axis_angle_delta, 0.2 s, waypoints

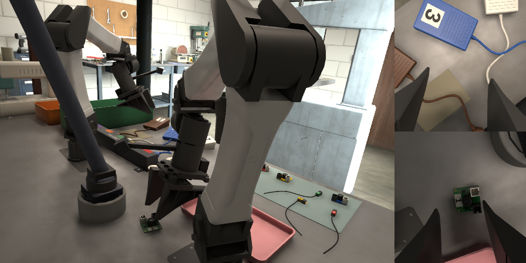R 54 -119 49, -25 2 -97, 25 97 -5, 55. L 346 338 122, 34 -29 -89, -69 -72 -3, 75. Camera -216 -507 367, 66 68 -31, 73 -67 8

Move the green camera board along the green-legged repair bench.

right position: -0.1 0.0 -0.4; rotation: 0.41 0.24 -0.88 0.3
